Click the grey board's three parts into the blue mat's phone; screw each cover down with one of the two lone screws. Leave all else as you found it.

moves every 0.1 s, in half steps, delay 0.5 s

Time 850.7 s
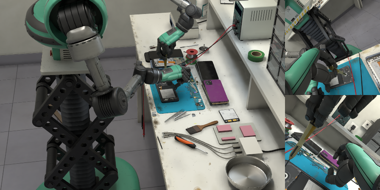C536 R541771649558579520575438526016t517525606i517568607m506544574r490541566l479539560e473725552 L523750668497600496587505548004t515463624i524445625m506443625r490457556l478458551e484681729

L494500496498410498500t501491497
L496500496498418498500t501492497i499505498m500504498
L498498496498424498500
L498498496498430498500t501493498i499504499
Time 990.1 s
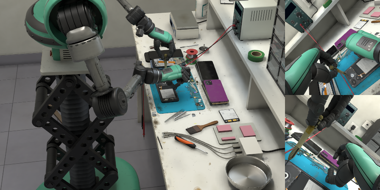C536 R541771649558579520574438526016t517525606i517568607m506544574r490541566l479539560e473726552 L522751668508600499403508523005t516462624i524442625m506442625r490457556l478458551e448684745

hold
hold
hold
hold
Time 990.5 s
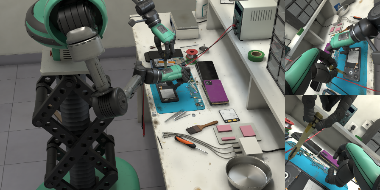C536 R541771649558579520575438526016t517525606i517568607m506544574r490541566l479539560e473726552 L523751668507600495435509576004t516461623i524442625m506442625r490457556l478458551e450676747

L498500502t500491497i499506498m500506497
hold
hold
hold
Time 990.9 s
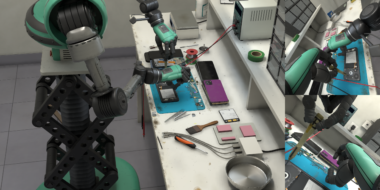C536 R541771649558579520575438526016t517525606i517568607m506544574r490541566l479539560e473726552 L523751668507600493439510579004t516461623i524442625m506442625r490457556l478458551e450676747

L500498500
L500496500
hold
L500496500
hold
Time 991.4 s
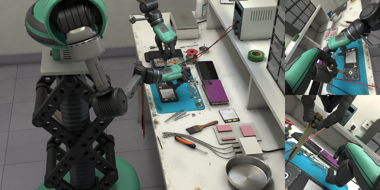C536 R541771649558579520575438526016t517525606i517568607m506544574r490541566l479539560e473726552 L522751669507600493439509579004t516462624i524442625m506442625r490457556l478458551e450676747

hold
hold
L496500500
L494500502
